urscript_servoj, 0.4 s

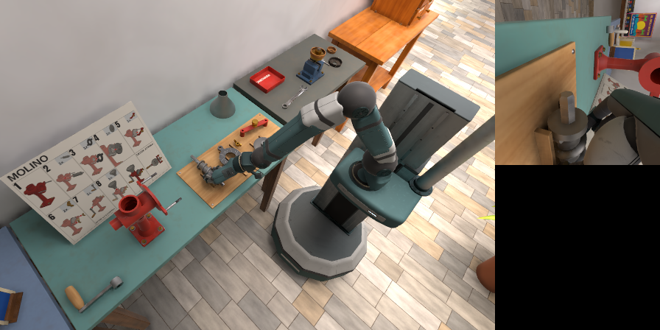R joints 44 31 118 -27 -62, 480 -439 27, 1 -75 -66, 100 2 0, 21, tips 15 22 124, 15 72 125, 6 44 67. Torso joints 472. Base. Camera 835 3 944, -44 -34 -83, -70 71 9
servoj([0.7702, 0.5385, 2.0533, -0.4660, -1.0875])
rq_move(200)
set_thumb([0.015, 0.022, 0.124])
set_index([0.015, 0.072, 0.125])
set_middle([0.006, 0.044, 0.067])
set_torso([0.472])
set_base([0.000, 0.000, 0.0000])

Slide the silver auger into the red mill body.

servoj([0.7537, 0.4101, 2.0412, -0.3133, -1.2715])
rq_move(239)
set_thumb([0.019, 0.061, 0.109])
set_index([0.022, 0.030, 0.106])
set_middle([0.006, 0.044, 0.064])
set_base([0.000, 0.000, -0.0002])
